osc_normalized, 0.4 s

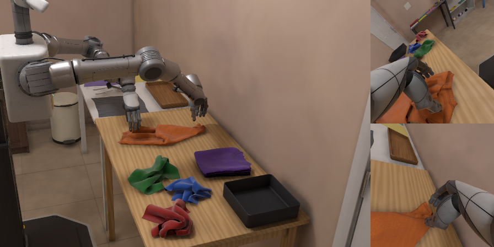R 794 1 861, 0 1 -100, 72 69 1, 39, tips 14 23 135, 25 78 136, 6 78 136, -12 79 131. L 470 31 852, 0 0 -100, 0 100 0, 80, tips 11 -3 134, 25 -99 135, 6 -99 135, -11 -100 132. Base. Camera 19 -1720 1747, 35 83 -44, 93 -37 4

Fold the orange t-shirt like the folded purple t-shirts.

[-0.099, -0.119, 0.164, 0.000, 0.000, 0.000, 0.25, 0.000, 0.000, 0.000, 0.000, 0.000, 0.000, 0.000, 0.000, 0.000, 0.000, 0.000, 0.000, 0.174, 0.149, 0.133, -0.007, -0.003, 0.106, -0.38, 0.002, -0.052, 0.000, 0.000, 0.036, 0.000, 0.000, 0.015, 0.000, 0.000, 0.023, 0.000, 0.000, 0.000, 0.000]
